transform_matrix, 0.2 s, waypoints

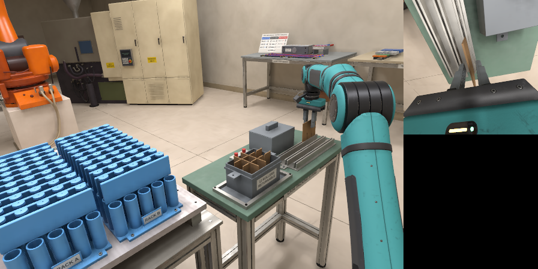R 316 -879 69, 0 0 -100, 92 -39 0, 24. Camera 211 358 536, 43 -82 -38, -90 -44 -8
matrix: 0.386 0.923 0.000 0.316 0.923 -0.386 0.003 -0.879 0.003 -0.001 -1.000 0.069; gripper: 0.024

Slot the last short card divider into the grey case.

matrix: 0.386 0.923 -0.004 0.317 0.923 -0.386 -0.004 -0.879 -0.005 -0.002 -1.000 0.069; gripper: 0.000
